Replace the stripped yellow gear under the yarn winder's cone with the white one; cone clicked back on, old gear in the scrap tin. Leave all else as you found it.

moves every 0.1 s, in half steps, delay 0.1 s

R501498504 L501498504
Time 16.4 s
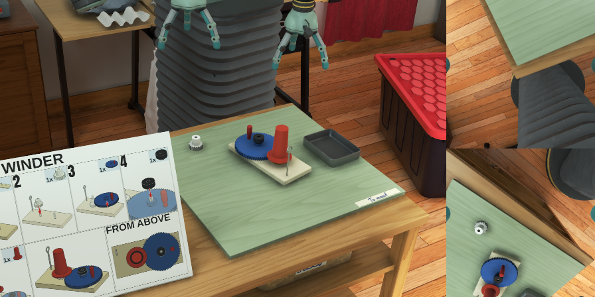C533 R483662636500600500582500558142t500418647i571541647m429541647e419630636 L559685659500600500419500442142t500582647i571459647m429459647e609628709

B502496498
B506487492
R498498498 B512474485
B518462479
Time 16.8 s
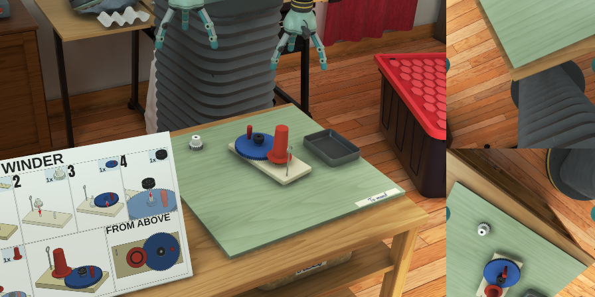C533 R478661633499600500583501556142t500418647i571541647m429541647e413630633 L555685654499600499417499444142t500582647i571459647m429459647e605628701

L490500490 B523453474
B525447470
B525445469
B524447470
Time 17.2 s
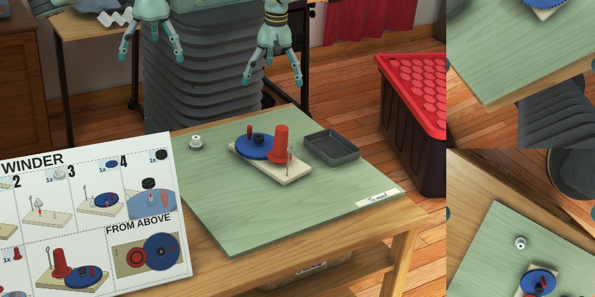C533 R454662612500600501587500549142t500418647i571541647m429541647e390630620 L533685626500600501413500451142t500582647i571459647m429459647e587628671

B521453473
B518462478
B513473484
B507486491
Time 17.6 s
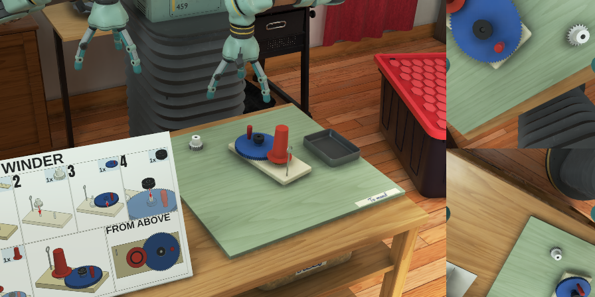C533 R434662600500600501590499543142t500418647i571541647m429541647e372630611 L514685609500600500410501457142t500582647i571459647m429459647e573628650

hold
hold
hold
hold
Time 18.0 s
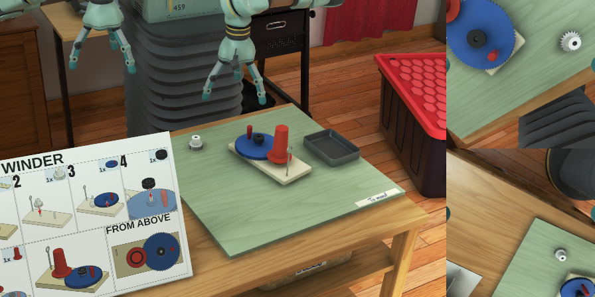C533 R435661600500600500591500542142t500418647i571541647m429541647e371630611 L515685609500600500409500458142t500582647i571459647m429459647e572628649

hold
hold
hold
hold
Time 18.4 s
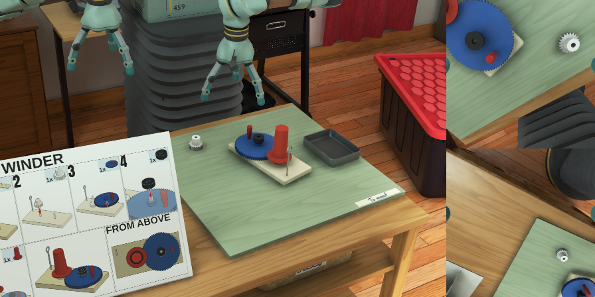C533 R434662599500600501591500542142t500418647i571541647m429541647e371630611 L513685608500600500409500458142t500582647i571459647m429459647e571628648

hold
hold
hold
R522502498t500505500i496498500m504498500 L517496513t500495500i495503500m504503500
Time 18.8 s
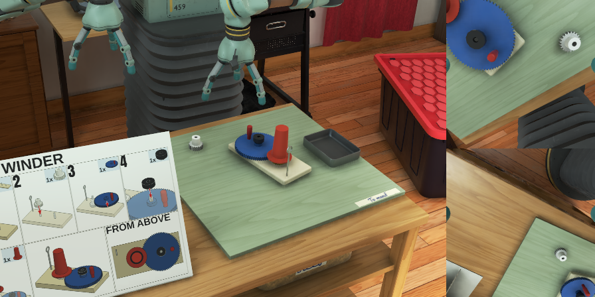C533 R434662599500600500591500542142t500418647i571541647m429541647e371630611 L514685608500600500409500458142t500582647i571459647m429459647e571628649

R548508494t500512500i490494500m510494500 L536496527500502500500t500488500i489506500m511506500
R581512488t500511500i490494500m510494500 L564494544500504500500t500488500i490506500m510506500
R603516485t500509499i491495499m509495499 L579492555500506500500t500491500i491505500m509505500
R615520483t500506500i491495500m509495500e599502445 L590490563500506500500t500494500i490506500m509505500
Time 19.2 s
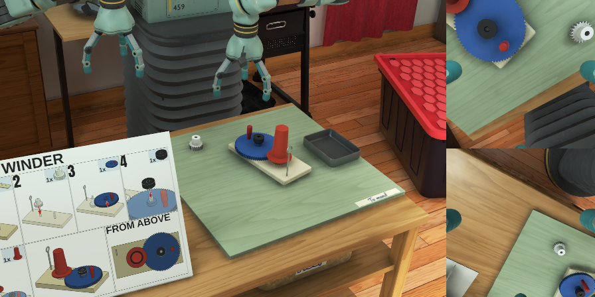C533 R449665596500600501591500542118t500432647i558533647m442533647e382631603 L525684616500600500408500460119t500568647i558466647m442466647e581627655

R616522480t500505500i490494500m510495500 L591490565500508500500t500495500i490506500m510505500
R616520480t500506500i490494500m510494500 L589490564500508500500t500495500i491505500m510505500
R616520480t500507500i490494500m510494500 L579490559500506500500t500493500i490506500m510506500
R616522480t500508500i490494500m510494500 L565494548t500492500i490506500m510506500
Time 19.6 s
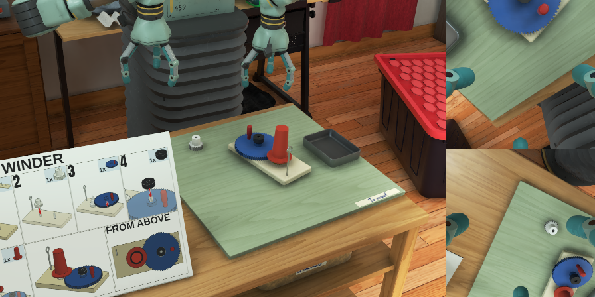C533 R471669592499600501591500542095t500440647i546526647m454527647e402632594 L541683627500600499407500464095t500560647i546474647m454473647e595626669

R618522480t500508500i490494500m510494500 L548496535500502500500t500492500i490506500m510506500
R618522480t500508500i490494500m510494500 L527496521t500492500i490506500m510506500
R618522478t500508500i489494500m510494500 Lt500492500i490506500m510506500
R616522478t500508500i495498500m504497500 Lt500492500i489506500m511506500
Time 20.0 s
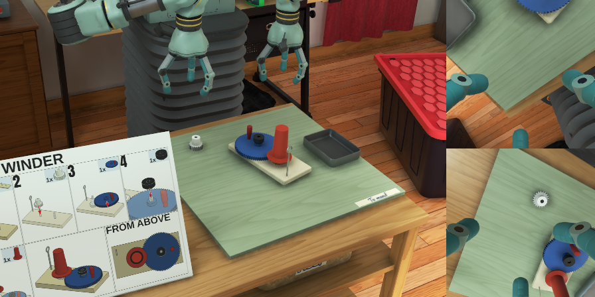C533 R490673588499600501591500542072t500449647i535520647m465520647e423634591 L546683630500600499406499465073t500551647i535480647m464479647e600626675

R616520478t500511500i495498500m505497500 Lt500489500i489506500m511506500
R614520481t500512500 Lt500488500i495503500m505503500
R616520480t500504499i493496498m507496498 Lt500488500i495503500m505503500
R616522480t500515496i479487492m522488492 L500498502t500487500
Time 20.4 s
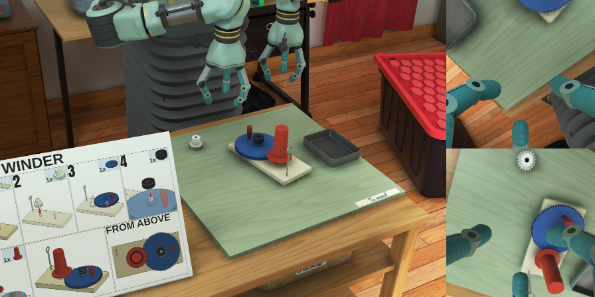C533 R512678584499600501591500542056t500461647i530518647m470517647e444634592 L546683630500600500406500465050t500537647i526485647m473484647e600626675

R616520478t500504499i496497499m505498499 Lt500491497i487508495m514508495
R612520479t500516496i487492495m513493495 Lt500497500i499500500m501501500
R602520481t500496502i512507504m488507504 Lt500498500
R581520486 Lt500499501
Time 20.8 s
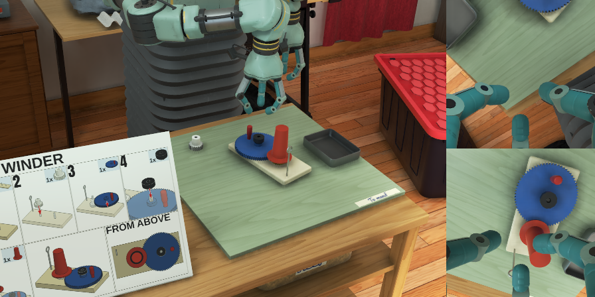C533 R534682580499600501591500542031t500473644i518511643m482511643e467634599 L546683630500600500406500465037t500529646i522487646m478487646e600626675

R557516488
R529508494
R510502498 Li501500500
hold
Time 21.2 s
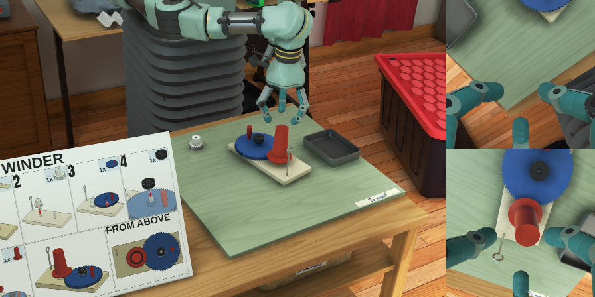C533 R542685578500600500591500542054t500465646i530518647m470518647e477634604 L546683630500600500406500465039t500528647i524486647m476486647e600626675

hold
hold
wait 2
R495496503 L496496501
R495494503 L495494503
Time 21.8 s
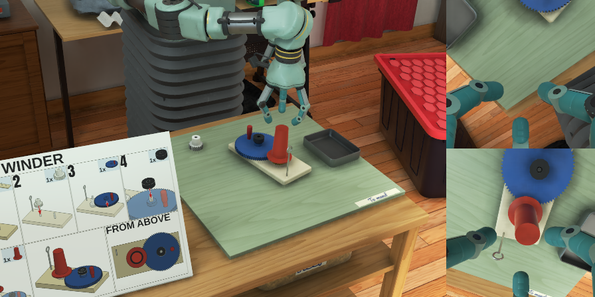C533 R542685578500600500591500542054t500465646i531518647m470518647e476634604 L546683630500600500406500465040t500528647i524486647m476486647e600626675

R495494503
hold
hold
L498498500
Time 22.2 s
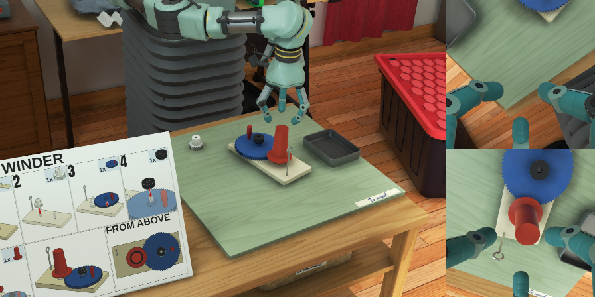C533 R542684578500600500591500542054t500465646i531518647m470518647e476634604 L546682631500600500406500465040t500528647i524486647m476486647e600625675

hold
R497504507
R500514512
R503530516
R502546512
R499556506
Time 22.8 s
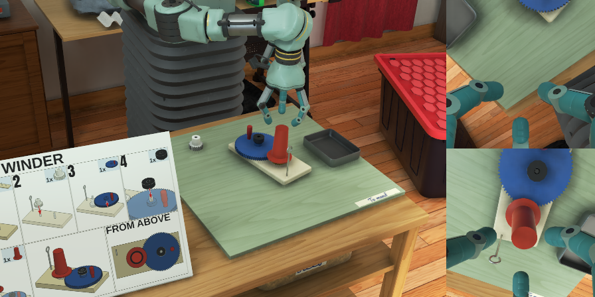C533 R542688580500600500591500542054t500465646i531518647m470518647e476638604 L546682630500600500406500465040t500528647i524486647m476486647e600625675

R496560503
R496554501498502498500
R496542503
R496528503
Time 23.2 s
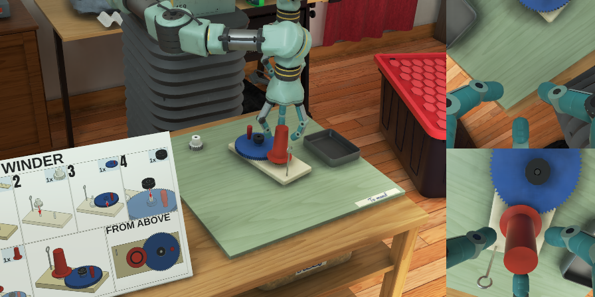C533 R543699580500600500591500542054t500465646i531518647m470518647e476645604 L546682630500600500406500465040t500528647i524486647m476486647e600625675

R496514503500500500500
hold
hold
hold
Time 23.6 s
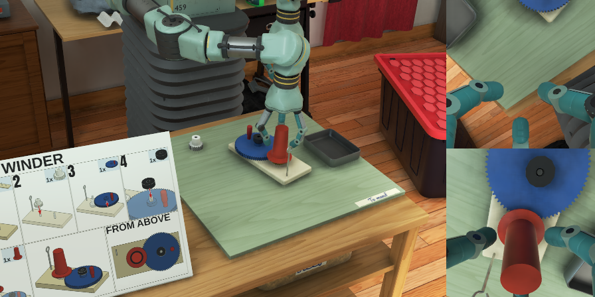C533 R543702580500600500591500542054t500465646i531518647m470518647e476646604 L546682630500600500406500465040t500528647i524486647m476486647e600625675

Rt500507500i493496500m507496500
Rt500512500i489494500m511494500
Rt500512500i489494500m511493500
R496496503t500502500i497498499m503498499
Rt500507497i490494495m511493495
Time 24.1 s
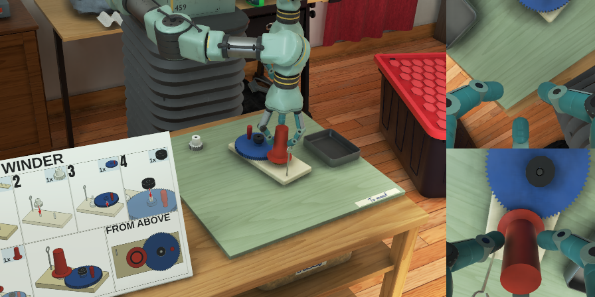C533 R543702580500600499591500542034t500475647i521512647m478513647e476646604 L546682630500600500406500465040t500528647i524486647m476486647e600625675

Rt500513494i482490490m519489490
R496494501t500512495i485491493m517491492
R496488501t500512495i483491492m518490491
R496476503
R496456503t500514493i480489489m521488488
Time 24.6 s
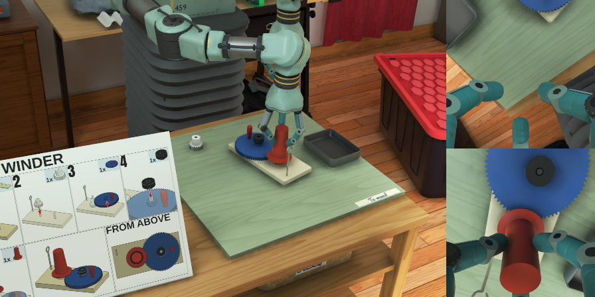C533 R543701580500600500591500541029t500477646i519511646m480512646e476645604 L546683630500600500406500465040t500528647i524486647m476486647e600625675

R495444503t500513494i482490490m520489489
R492434502t500512495i483491492m518490491
R478436492 L496500491
R449450478 L496506470
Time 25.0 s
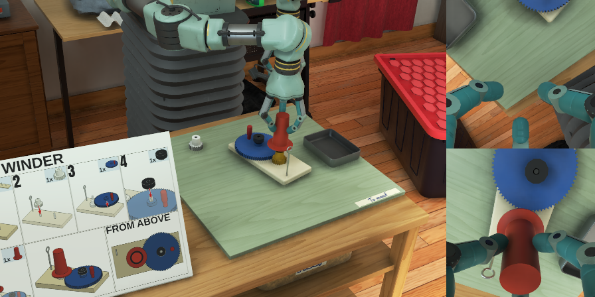C533 R542690580500600499591500542029t500478645i519511646m480511646e475638603 L546682630500600499406500465040t500528647i524486647m476486647e600625675

R417470462 L493514444
R396482452 L491522416
R390490449502500500500 L489526396
R390492449 L489530388
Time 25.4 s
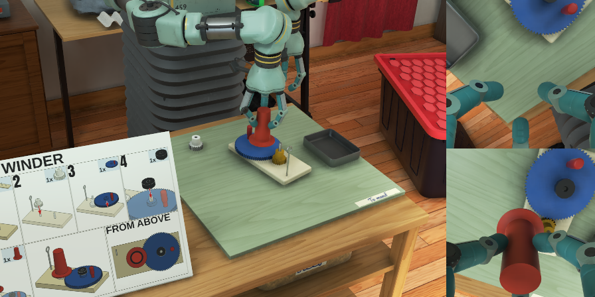C533 R525686571500600499591500541029t500478645i519511646m480511646e459636596 L545686616500600500406500465040t500528647i524486647m476486647e594627667

R390492451 L489530388500500498500
R392492451 L491532387e424526430
R392492451 L492532389e419528433
R392492449 L491536394e413534436
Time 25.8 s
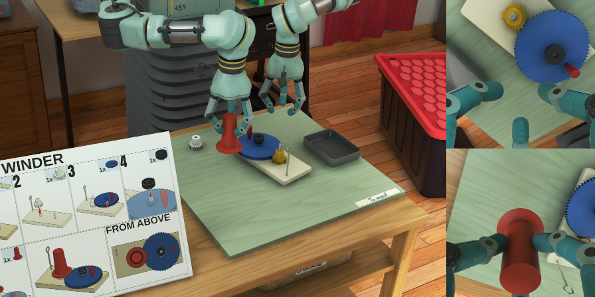C533 R505685562501600500591500542029t500478645i519511646m480511646e441635591 L544693595500600501406501465040t500528647i524486647m476486647e581631654

R392494451 L492536410
R396492452 L495536434
R410492459 L498528462
R430492469 L499516486
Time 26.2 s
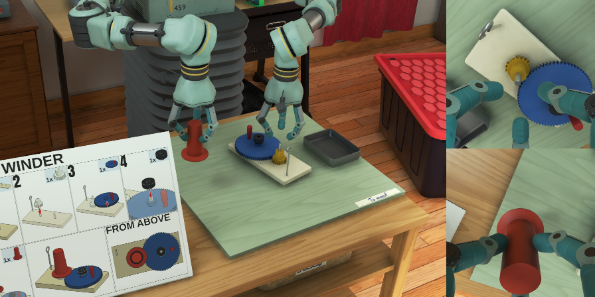C533 R484684551501600500591499542029t500478645i519511646m480511646e426634591 L542700580501600501406501465040t500528647i524486647m476486647e568635646

R455494481
R478496492 L503498504
hold
Ri482492491m519491490
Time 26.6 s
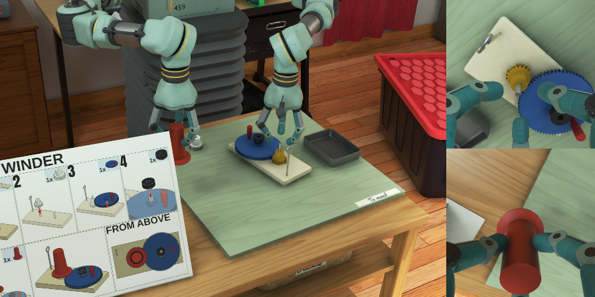C533 R480684549500600500591500542029t500478645i519511646m480511646e423634591 L542701580501600500406501465040t500528647i524486647m476486647e568636646

hold
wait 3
R503496505 L501496506
L503496505
R503496505
